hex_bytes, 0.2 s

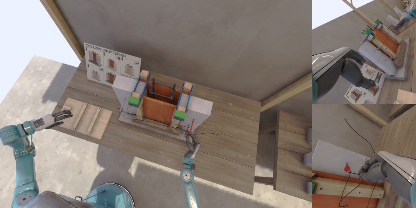R 199 934 181, -40 -19 90, 82 36 44, 0, tips 15 43 124, 21 51 125, 4 49 124. L -449 840 235, 41 82 40, -74 56 -37, 66, tips 15 -6 125, 21 -87 126, 4 -87 126. Base. Camera 1203, 2 93 36, 100 -2 0

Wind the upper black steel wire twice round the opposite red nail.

800800800800800800FFF8008008008008008008008008008008008008008008004F9800800800800800800800800800800800800
